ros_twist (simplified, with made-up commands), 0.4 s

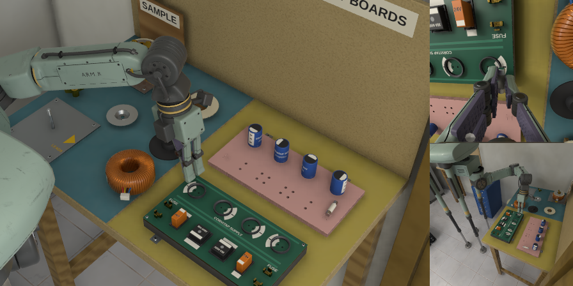R 605 -115 70, -5 -20 -98, 28 94 -21, 9. Base. Camera -123 -556 1008, 62 33 -71, 47 -88 0

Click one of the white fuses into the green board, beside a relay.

twist: {linear: {x: -0.175, y: 0.032, z: -0.012}, angular: {x: -0.25, y: 0.06, z: 0.17}}
gripper: {position: 0.000}
cmd_vel: {linear: {x: 0.000, y: 0.000}, angular: {z: 0.000}}
